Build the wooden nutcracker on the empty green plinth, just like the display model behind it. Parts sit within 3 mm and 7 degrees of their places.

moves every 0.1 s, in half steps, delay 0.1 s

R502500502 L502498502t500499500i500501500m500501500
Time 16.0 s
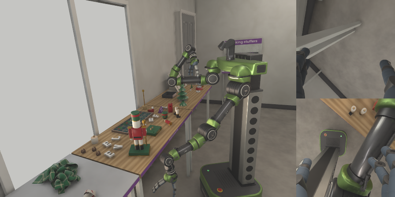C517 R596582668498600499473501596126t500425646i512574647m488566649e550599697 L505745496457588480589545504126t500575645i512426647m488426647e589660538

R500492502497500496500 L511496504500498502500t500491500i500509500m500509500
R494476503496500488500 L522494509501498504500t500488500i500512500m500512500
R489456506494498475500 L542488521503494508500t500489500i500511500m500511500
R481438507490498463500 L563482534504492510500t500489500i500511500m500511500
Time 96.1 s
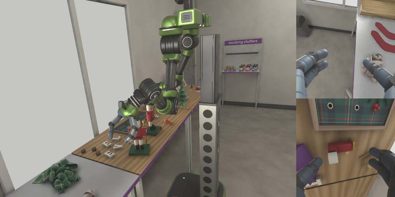C517 R489667719487595530408477533088t500447646i512551647m488552647e552595663 L464589410469571437410498543065t500542645i512459646m488459647e523595507

hold
hold
hold
hold
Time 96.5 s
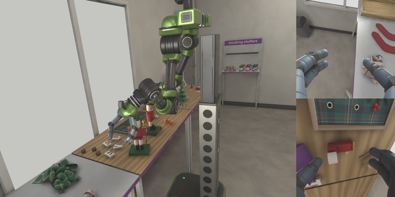C517 R489667719487595530408477532088t500447646i512551647m488552647e552595663 L464588409469570436409498542065t500542645i512459646m488459647e523595507

hold
L505496503
hold
hold
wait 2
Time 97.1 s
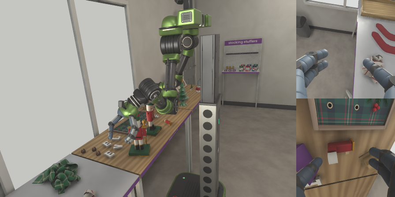C517 R489667719487595530408477532088t500447646i512551647m488552647e552595663 L464588410469570436409498542065t500542645i512459646m488459647e523595507

R501522504495502493500
R499544508491504485500
R498560512489506484500
R500564512489506484500
R502556510
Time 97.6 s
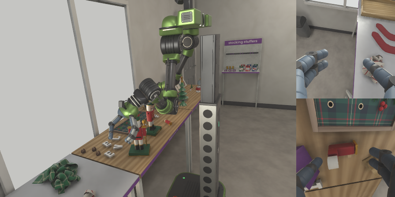C517 R489673720493596527408483535088t500447646i512551647m488552647e546591667 L464588410469570436409498542065t500542645i512459646m488459647e523595507

R503544508
R505528503
hold
hold
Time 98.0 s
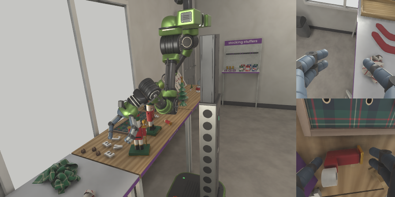C517 R489681721498597524408489537088t500447646i512551647m488552647e539585672 L464588410469570436409499542065t500542645i512459646m488459647e523595507

Rt500503500i500496500m500496500
Rt500511500i500488500m500488500
Ri500488500m500488500
Rt500511500i500488500m500488500
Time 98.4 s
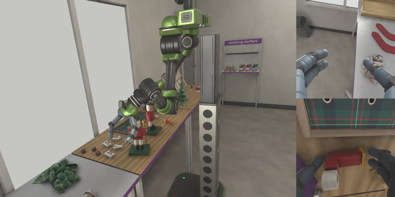C517 R489681721498597524408489537082t500450646i512548647m488548647e538585673 L464588410469570436409498542065t500542645i512459646m488459647e523595507

Rt500511500i500488500m500488500
Rt500500499i500499500m500499500
Rt500512498i500492499m500492499
Rt500525494i500482497m500483497
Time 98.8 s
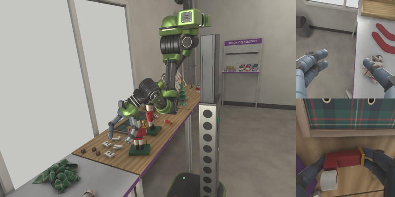C517 R489681721498597524408489537065t500457645i512539647m488539647e538585673 L464588410469570436409498542065t500542645i512459646m488459647e523595507

Rt500535490i500475494m500475494
Rt500533491
Rt500534491i500472494m500472494
Rt500533491
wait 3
R500482500
R493462493504502499500
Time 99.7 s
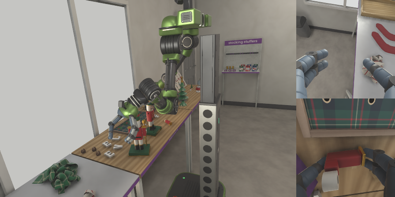C517 R489681721498597524408489537062t500460645i512539647m488539647e538585672 L464588410469570436409499542065t500542645i512459646m488459647e523595507

R471444474514506502500
R447434448529510505500
R427434415538514510500
R416434388541516515500
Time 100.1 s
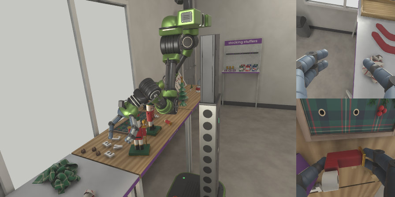C517 R482672715497594535410483539062t500460645i512539647m488539647e541589665 L464588410469570436409499542065t500542645i512459646m488459647e523595507

R417444366538518522500
R424454351533518525500
R433462341527518526500
R438468338520518523500
